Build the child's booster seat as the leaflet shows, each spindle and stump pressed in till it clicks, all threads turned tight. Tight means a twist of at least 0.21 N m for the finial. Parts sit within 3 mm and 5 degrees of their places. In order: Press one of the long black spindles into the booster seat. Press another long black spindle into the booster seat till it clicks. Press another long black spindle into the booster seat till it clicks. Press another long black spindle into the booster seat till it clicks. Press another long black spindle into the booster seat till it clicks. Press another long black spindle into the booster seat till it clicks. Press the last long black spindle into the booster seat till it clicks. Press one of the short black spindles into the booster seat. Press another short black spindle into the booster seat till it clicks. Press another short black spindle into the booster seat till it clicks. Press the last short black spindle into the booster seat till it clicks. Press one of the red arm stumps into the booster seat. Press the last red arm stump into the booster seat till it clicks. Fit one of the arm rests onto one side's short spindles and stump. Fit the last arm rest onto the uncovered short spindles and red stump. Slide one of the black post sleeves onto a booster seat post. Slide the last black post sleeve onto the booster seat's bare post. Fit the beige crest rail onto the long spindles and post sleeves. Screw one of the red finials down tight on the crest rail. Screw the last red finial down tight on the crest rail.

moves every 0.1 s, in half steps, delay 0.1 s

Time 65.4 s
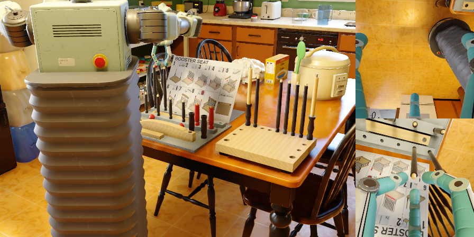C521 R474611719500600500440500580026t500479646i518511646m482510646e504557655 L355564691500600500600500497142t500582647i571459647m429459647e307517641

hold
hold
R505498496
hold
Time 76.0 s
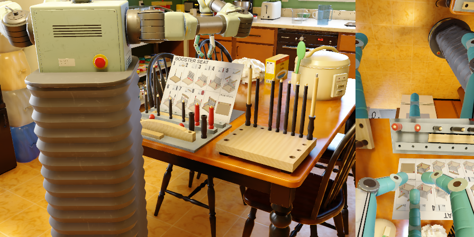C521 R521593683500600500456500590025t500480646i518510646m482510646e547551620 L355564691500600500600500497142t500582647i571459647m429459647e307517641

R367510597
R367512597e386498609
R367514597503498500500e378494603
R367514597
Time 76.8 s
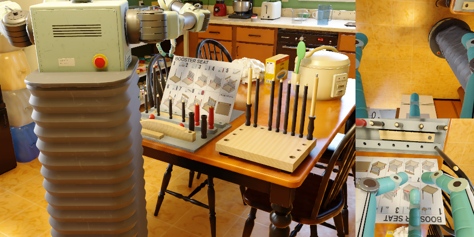C521 R478599716500600499454501589025t500480646i518510646m482510646e509551653 L355564691500600500600500497142t500582647i571459647m429459647e307517641

R414550559
R449554535503498500500
R479546515
R497528503
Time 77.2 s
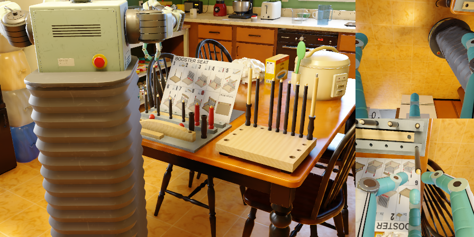C521 R461607728500600499453501588025t500480646i518510646m482510646e485552661 L355564691500600500600500497142t500582647i571459647m429459647e307517641

hold
hold
R500498494
hold
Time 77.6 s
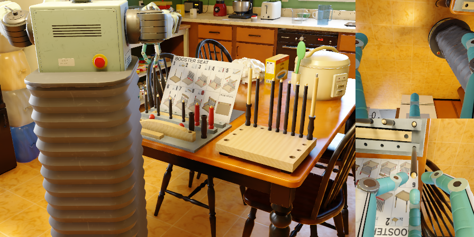C521 R461610729500600500453500588025t500480646i518510646m482510647e483554661 L355564691500600500600500497142t500582647i571459647m429459647e307517641

hold
R502502493500498500500
R504508492500494500500
R504520492
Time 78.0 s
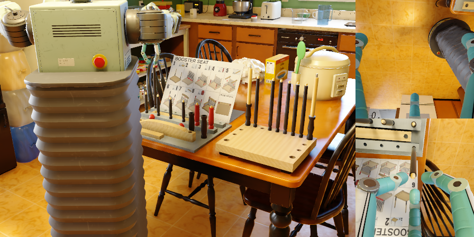C521 R460611729500600500452500588025t500480646i518510646m482510647e483554661 L355564691500600500600500497142t500582647i571459647m429459647e307517641

R503530495
R502538496500498500500
R500540494t500503500i497498500m503498500
R500532494t500509500i496498500m504498500
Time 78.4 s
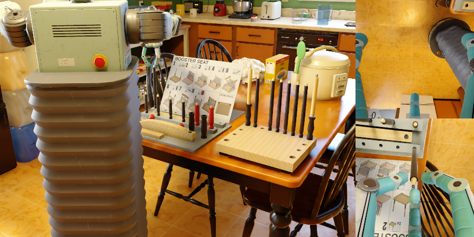C521 R461616729500600500450500587025t500480646i518510646m482510647e482558661 L355564691500600500600500497142t500582647i571459647m429459647e307517641

R500522494t500504500i496498500m504498500
Rt500504500i496498500m504497500
R502502493t500503500i496497500m504497500
Rt500501500i499499500m501499500
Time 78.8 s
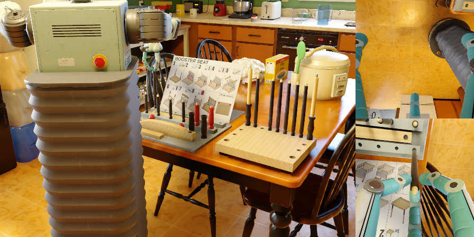C521 R461620729500600500450500587014t500486646i513508647m487507647e482559661 L355564691500600500600500497142t500582647i571459647m429459647e307517641

R502494493t500509496i488493493m512493493
R502474493t500518489i477487483m523487483
R505450493t500521487i474485480m526485480
R524424482t500519488i476486482m524486482
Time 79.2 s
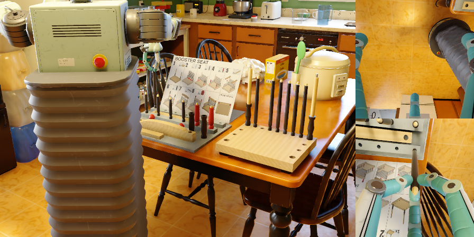C521 R461620729500600500450500587009t500488646i511506646m489506646e482559661 L355564691500600500600500497142t500582647i571459647m429459647e307517641

R551412465500502500500t500519488i475486481m525486481
R590418442t500520488m526485481
R620434422500504500500i474485480m526485479
R641456410
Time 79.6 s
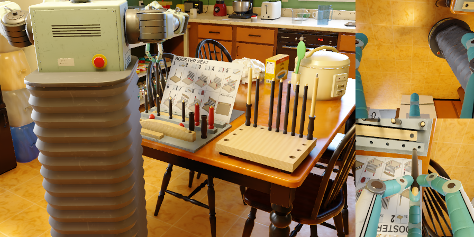C521 R469606724501600501451500587008t500489645i510506645m489506645e501553657 L355564691500600500600500497142t500582647i571459647m429459647e307517641

R650472405498504501500
R653484405
R651490406498504501500
R649492406
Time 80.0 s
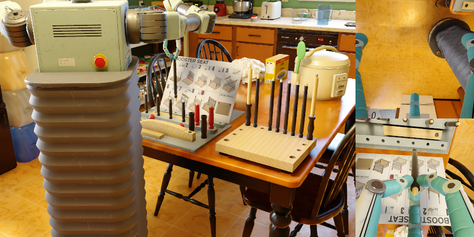C521 R491601711500600501452499588008t500489645i510506645m489506645e521552647 L355564691500600500600500497142t500582647i571459647m429459647e307517641

R649492406
R650492405497504500500
R650492405
R649492406499504498500
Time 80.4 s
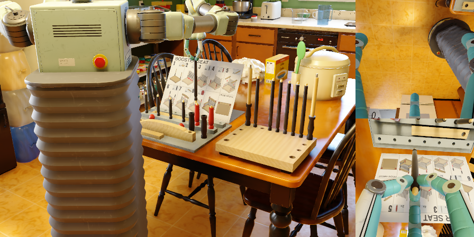C521 R519600694500600500454500589008t500489645i510506645m489506645e544551625 L355564691500600500600500497142t500582647i571459647m429459647e307517641

R649492406
R647492408500504500500
R649492406
R647492408500504500500
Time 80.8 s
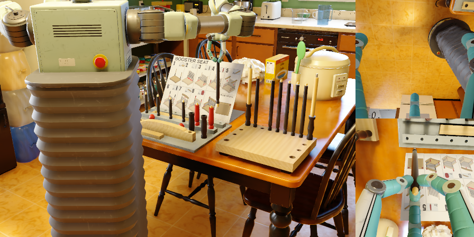C521 R540600681500600500455500589008t500489645i510506645m489506645e552550611 L355564691500600500600500497142t500582647i571459647m429459647e307517641

R649492406
R644492404499504498500
R641492400
R616492392
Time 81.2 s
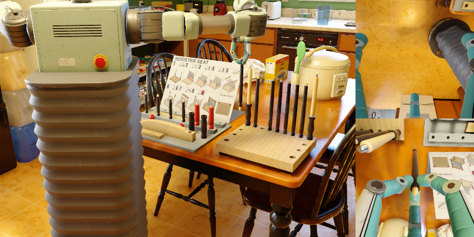C521 R565599666500600500457500590008t500489645i510506645m489506645e558548595 L356564691500600500600500497142t500582647i571459647m429459647e307517641

R586494385
R545508383502502499500
R517524389502504499500
R497542416t500521487m526484480
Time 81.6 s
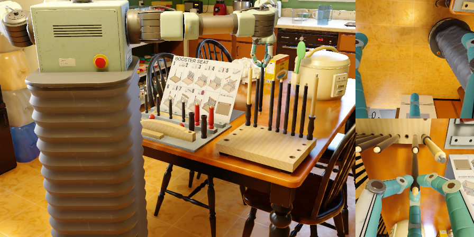C521 R582599648500600500458500591008t500489645i510506645m489506645e561546580 L356564691500600500600500497142t500582647i571459647m429459647e307517641

R493550448
R495540478
hold
hold
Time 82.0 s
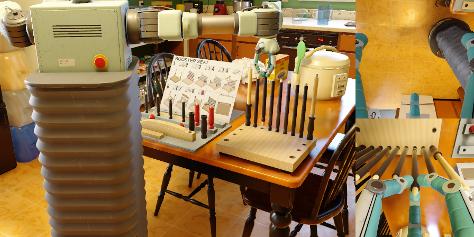C521 R582606637501600500459500591008t500489645i510506645m489506645e562545569 L355564691500600500600500497142t500582647i571459647m429459647e307517641

R497498497
hold
R496496495500500500500
R497496497
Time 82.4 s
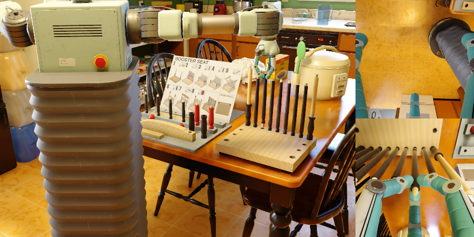C521 R582608637500600500459500591008t500489645i511506645m489506645e562545568 L356564691500600500600500497142t500582647i571459647m429459647e307517641

hold
R497498500
R496500498
R495502497
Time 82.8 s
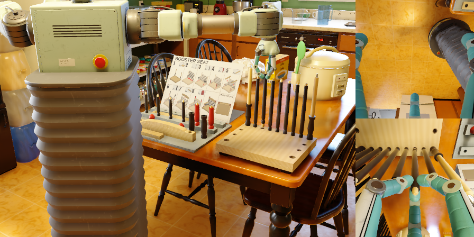C521 R582608637500600500459500591008t500489645i511506645m489506645e562545569 L355564691500600500600500497142t500582647i571459647m429459647e307517641

R496504495
R497504497
R497504497 L497498497
R499506498
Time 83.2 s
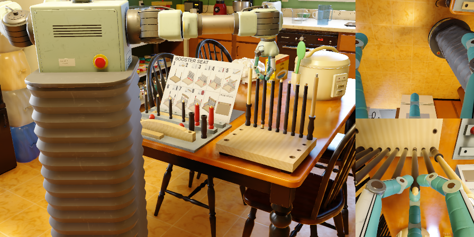C521 R582609637500600500459500591008t500489645i510506645m489506645e562545568 L355564691500600500600500497142t500582647i571459647m429459647e307517641

R499508498
R499510498
R497512497
R499512496
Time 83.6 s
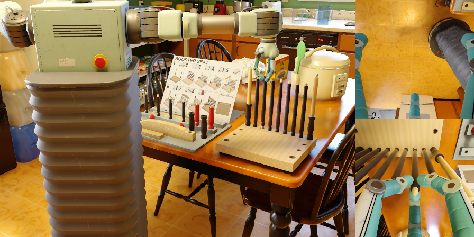C521 R582611637500600500459500591008t500489645i510506645m489506645e562545569 L356564691500600500600500497142t500582647i571459647m429459647e307517641

R500512497
R500510497
R499510498
R499510498
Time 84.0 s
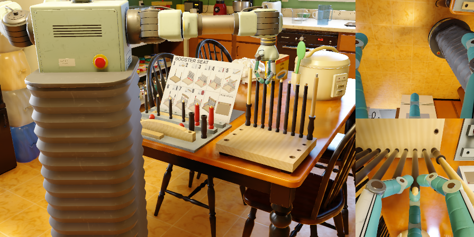C521 R582613637500600500459500591008t500489645i510506645m489506645e562545569 L356564691500600500600500497142t500582647i571459647m429459647e307517641

R499512498
R497516497
Ri473486480
R500516497
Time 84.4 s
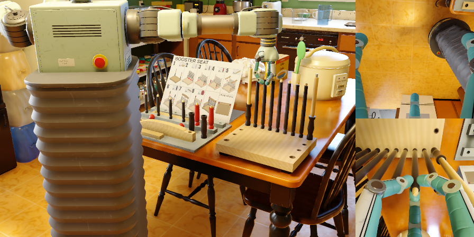C521 R582614637500600501460499591008t500489645i510506645m489506645e562545569 L355564691500600500600500497142t500582647i571459647m429459647e307517641

R500514497
hold
Rt500521486i473484478m528484478
hold
Rt500516491i479487485m522487485
R499504496t500506497i492496496m508495496
R499496496t500499500i500501500m499500500
R500494497t500498500i501501500m498501500
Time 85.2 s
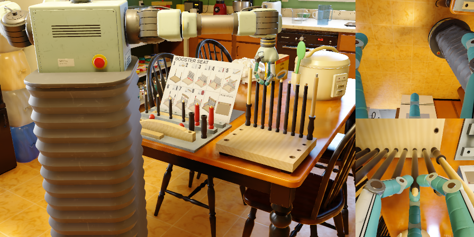C521 R582614637501600501460500591009t500488645i511506645m489506645e562545569 L355564691500600500600500497142t500582647i571459647m429459647e307517641

R500490497t500497500i502502500m498501500
R497470497
R495444497500498500500
R487406500500490500500
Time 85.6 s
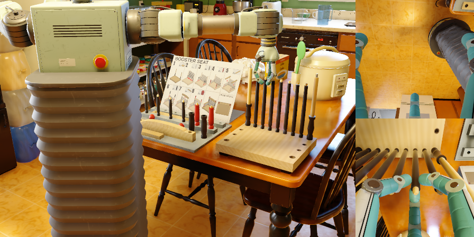C521 R582612637500600500459500591015t500485645i513508645m486507645e562545569 L356564691500600500600500497142t500582647i571459647m429459647e307517641

R475384508500480500500t500499500i501500500m499501500
R445388525500472500500t500498501i502500501m498501501
R411412541500466500500t500495501i504502501m496502501
R380452556500462500500i504502501
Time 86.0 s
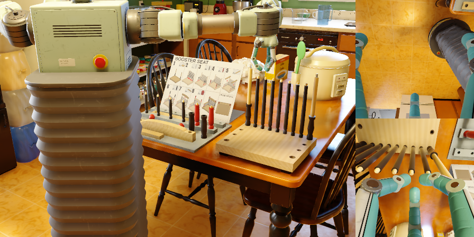C521 R577595639500600500450500586017t500484646i514508646m485508646e562544571 L355564691500600500600500497142t500582647i571459647m429459647e307517641

R361488565500460500500
R354522568500460500500m499501500
R351542568500460500500m499501500e491516586 Le503502503
R352554567500458500500
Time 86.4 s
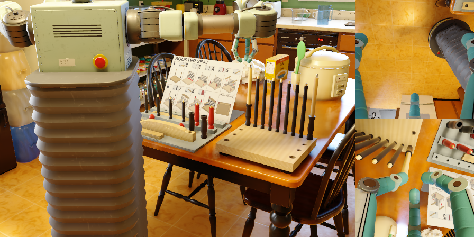C521 R555594650501600500432500573025t500480646i518510646m482510646e561546582 L355564691500600500600500497142t500582647i571459647m429459647e307517641

R354556568500458500500
R355560567500458500500t500499500
R355564567500458503500
R358568565501458502500
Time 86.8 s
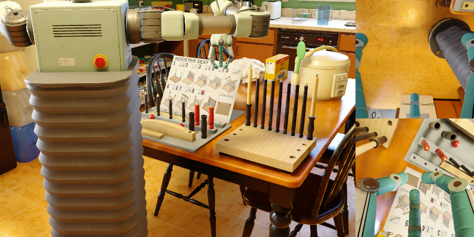C521 R532604662501600500416501555026t500479646i518510646m482510647e557551599 L356564691500600500600500497142t500582647i571459647m429459647e307517641

R361576562501458502500
R369588558500458500500
R379600555500460500500
R400614545500462500500
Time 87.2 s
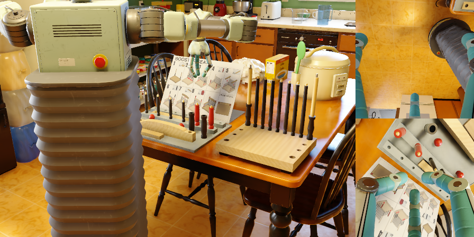C521 R512615671501600500407501536026t500479646i518510646m482510647e551557612 L355564691500600500600500497142t500582647i571459647m429459647e307517641

R423620533501464502500e447562561
R453608519501472502500
R477584507501480502500
R493548501
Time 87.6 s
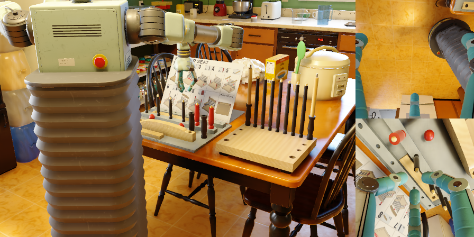C521 R497636678500600499401500514026t500479646i518510646m482510647e541568624 L355564691500600500600500497142t500582647i571459647m429459647e307518641

R499520498
hold
hold
hold
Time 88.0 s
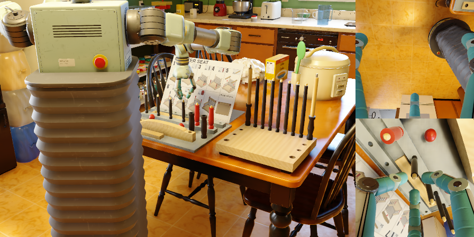C521 R497641678500600500401500511026t500479646i518510646m482510647e541570624 L355564691500600500600500497142t500582647i571459647m429459647e307517641

R499514498
R499530498502500499500
R500546497
R500546497t500503500i497498500m504498500
R500536497t500510500i496498500m509495500
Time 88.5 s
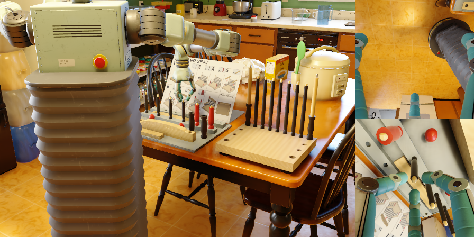C521 R496645678500600500401500511026t500479646i518510646m482510647e540572624 L355564691500600500600500497142t500582647i571459647m429459647e307518641

R499522498i496498500m504498500
R499510498t500504500i496498500m505497500
Rt500502500i496497500m503498500
Rt500499500i499499499m501499499
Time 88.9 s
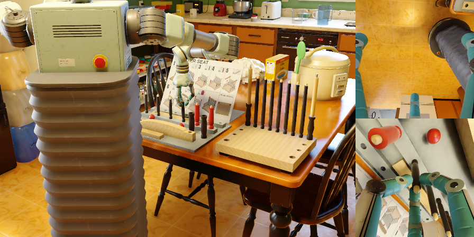C521 R497650678501600500401500511013t500488646i514508647m487507647e539575624 L355564691500600500600500497142t500582647i571459647m429459647e307518641

R500494497t500511495i487493493m513493492
R500474497t500520488i477487483m524487482
R502446496t500522487i474485481m527485480
R505406490t500519488i476486482m525486481
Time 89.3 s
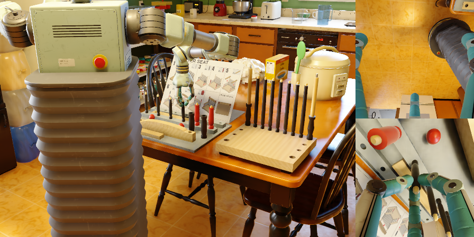C521 R497649678501600500401501511008t500490645i512507646m489506646e540573624 L355564691500600500600500497142t500582647i571459647m429459647e307518641

R513376478t500518489m524486482
R531364450
R549372422i477486483
R569402392
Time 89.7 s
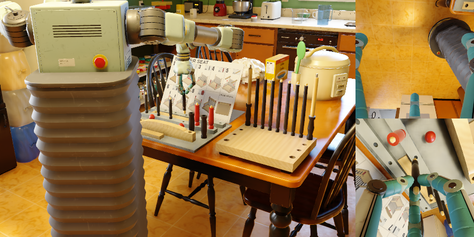C521 R499632676501600501401500511008t500490645i512507645m489506646e544566621 L355564691500600500600500497142t500582647i571459647m429459647e307517641

R583432375
R591466363
R593488359
R593504359
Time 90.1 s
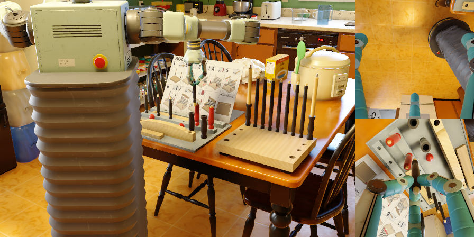C521 R513619654501600501401500511008t500490645i512507645m489506646e558555595 L355564691500600500600500497142t500582647i571459647m429459647e307518641

R594510360
R602514367
R611514375
R624516390e492440363
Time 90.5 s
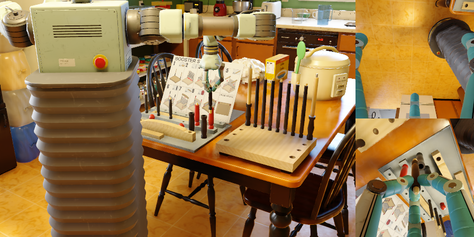C521 R527621634500600501401500511008t500490645i512507645m489506646e562547574 L356564691500600500600500497142t500582647i571459647m429459647e307518641

R637516405
R649516422
R655516432
R657516438
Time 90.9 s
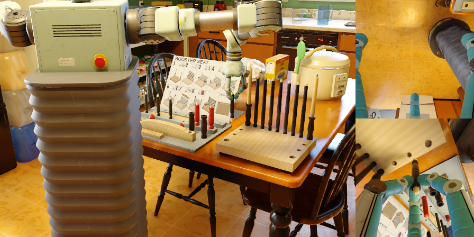C521 R549624618500600500401500511008t500490645i512507645m489506646e560538553 L355564691500600500600500497142t500582647i571459647m429459647e307517641

R657516438e493496477
R657516438e497504487
R657516438e503514503
R656518439e508518522
